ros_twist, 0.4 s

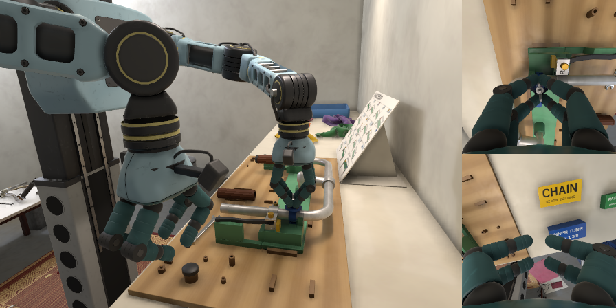R 391 -376 162, -1 0 -100, -27 -96 0, 15, tips 19 -15 109, 19 16 109, -19 15 109, -19 -15 109. L 510 -67 107, 0 0 -100, -100 3 0, 0, tips 19 5 129, 19 -7 131, -19 -3 130, -19 10 131. Base. Camera 565 -635 364, -30 92 -26, 95 30 -6

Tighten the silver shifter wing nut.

right_twist: {linear: {x: 0.000, y: 0.000, z: 0.000}, angular: {x: 0.00, y: 0.00, z: 0.00}}
right_gripper: {position: 0.015}
right_thumb: {thumb_x: 0.000, thumb_y: 0.000, thumb_z: 0.000}
right_index: {index_x: 0.000, index_y: 0.000, index_z: 0.000}
right_middle: {middle_x: 0.000, middle_y: 0.000, middle_z: 0.000}
right_ring: {ring_x: 0.000, ring_y: 0.000, ring_z: 0.000}
left_twist: {linear: {x: 0.001, y: 0.001, z: 0.000}, angular: {x: -0.02, y: 0.01, z: -0.52}}
left_gripper: {position: 0.000}
left_thumb: {thumb_x: 0.000, thumb_y: 0.000, thumb_z: 0.000}
left_index: {index_x: 0.000, index_y: 0.000, index_z: 0.000}
left_middle: {middle_x: 0.000, middle_y: 0.000, middle_z: 0.000}
left_ring: {ring_x: 0.000, ring_y: 0.000, ring_z: 0.000}
cmd_vel: {linear: {x: 0.000, y: 0.000}, angular: {z: 0.000}}
